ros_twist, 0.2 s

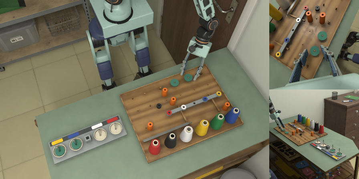R 406 231 52, 30 -34 -89, -76 -65 0, 56. Base. Camera 993 -283 1221, -45 17 -87, 38 93 -2

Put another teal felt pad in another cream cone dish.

twist: {linear: {x: -0.001, y: 0.001, z: -0.040}, angular: {x: 0.00, y: 0.00, z: 0.00}}
gripper: {position: 0.056}
cmd_vel: {linear: {x: 0.000, y: 0.000}, angular: {z: 0.00}}
